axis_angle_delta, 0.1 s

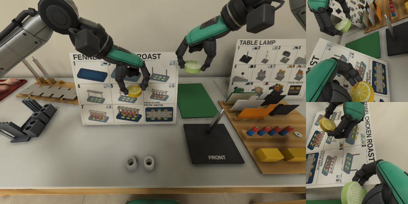R 509 -131 257, 22 -11 -97, 45 90 0, 51, tips 15 13 124, 24 78 126, 7 80 126, -10 43 56, -22 42 51. L 450 58 208, 0 0 -100, -50 87 0, 41, tips 15 -18 124, 24 -74 126, 6 -74 126, -9 -41 64, -21 -39 58. Base. Head 0 34. Camera 168 -1 426, 71 0 -71, 0 -100 0

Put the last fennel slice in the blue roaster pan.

right position: 0.0 0.1 0.0; rotation: -0.94 -0.33 -0.05 0.1; gripper: 3.6; thumb: 0.0 1.2 -0.1; index: -0.1 -0.4 -0.1; middle: 0.0 -0.7 -0.1; ring: 0.0 0.0 0.0; little: 0.1 0.0 0.0
left position: 0.0 0.1 0.0; rotation: -0.98 -0.18 0.02 0.1; gripper: 2.6; thumb: 0.0 -0.4 0.0; index: 0.0 0.2 0.0; middle: 0.0 0.2 -0.1; little: 0.0 0.0 0.0
base: -0.7 4.3 0.1
head: -0.1 0.0
